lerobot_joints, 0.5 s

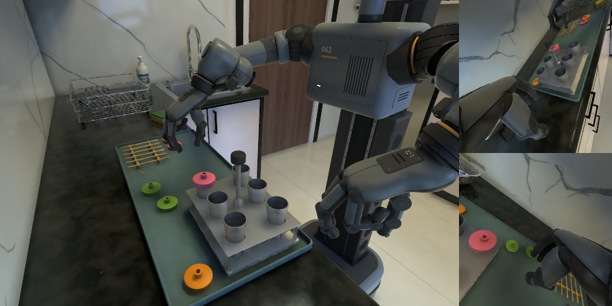R joints 62 49 -57 112 43 -91 80, 609 -87 135, -2 1 -100, 98 -20 -3, 32, tips 17 22 123, 26 70 124, 6 70 124, -13 40 66. L joints 106 102 -110 114 119 -42 -22, 547 335 156, 0 -1 -100, -75 66 -1, 54, tips 17 -11 124, 27 -82 125, 6 -82 124, -13 -40 67. Torso joints 628. Base. Camera 851 463 428, -49 -73 -48, -82 57 -2
{"right_j1.pos": 62.0, "right_j2.pos": 48.7, "right_j3.pos": -57.4, "right_j4.pos": 111.6, "right_j5.pos": 43.4, "right_j6.pos": -91.4, "right_j7.pos": 80.4, "right_grip.pos": 33, "right_thumb_x.pos": 16.5, "right_thumb_y.pos": 21.8, "right_thumb_z.pos": 123.4, "right_index_x.pos": 25.6, "right_index_y.pos": 70.2, "right_index_z.pos": 124.4, "right_middle_x.pos": 5.6, "right_middle_y.pos": 69.8, "right_middle_z.pos": 124.4, "right_ring_x.pos": -13.1, "right_ring_y.pos": 40.5, "right_ring_z.pos": 66.0, "left_j1.pos": 106.3, "left_j2.pos": 102.3, "left_j3.pos": -110.1, "left_j4.pos": 113.8, "left_j5.pos": 119.1, "left_j6.pos": -42.4, "left_j7.pos": -21.9, "left_grip.pos": 56, "left_thumb_x.pos": 17.1, "left_thumb_y.pos": -11.3, "left_thumb_z.pos": 123.7, "left_index_x.pos": 26.7, "left_index_y.pos": -81.7, "left_index_z.pos": 124.8, "left_middle_x.pos": 5.6, "left_middle_y.pos": -82.3, "left_middle_z.pos": 124.3, "left_ring_x.pos": -13.1, "left_ring_y.pos": -40.2, "left_ring_z.pos": 66.5, "t1.pos": 628.4, "forward.pos": 0.0, "left.pos": 0.0, "turn_left.pos": 0.0}

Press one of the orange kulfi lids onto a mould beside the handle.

{"right_j1.pos": 43.6, "right_j2.pos": 78.8, "right_j3.pos": -46.6, "right_j4.pos": 124.2, "right_j5.pos": 54.6, "right_j6.pos": -65.0, "right_j7.pos": 55.5, "right_grip.pos": 31, "right_thumb_x.pos": 16.6, "right_thumb_y.pos": 23.5, "right_thumb_z.pos": 123.4, "right_index_x.pos": 25.9, "right_index_y.pos": 70.2, "right_index_z.pos": 124.3, "right_middle_x.pos": 5.6, "right_middle_y.pos": 69.6, "right_middle_z.pos": 124.3, "right_ring_x.pos": -13.3, "right_ring_y.pos": 40.5, "right_ring_z.pos": 66.3, "left_j1.pos": 106.3, "left_j2.pos": 102.4, "left_j3.pos": -110.1, "left_j4.pos": 113.8, "left_j5.pos": 119.1, "left_j6.pos": -42.5, "left_j7.pos": -21.9, "left_grip.pos": 57, "left_thumb_x.pos": 17.2, "left_thumb_y.pos": -11.4, "left_thumb_z.pos": 123.7, "left_index_x.pos": 26.9, "left_index_y.pos": -81.8, "left_index_z.pos": 124.8, "left_middle_x.pos": 5.6, "left_middle_y.pos": -82.4, "left_middle_z.pos": 124.3, "left_ring_x.pos": -13.2, "left_ring_y.pos": -40.3, "left_ring_z.pos": 66.2, "t1.pos": 627.8, "forward.pos": 0.0, "left.pos": 0.0, "turn_left.pos": 0.0}
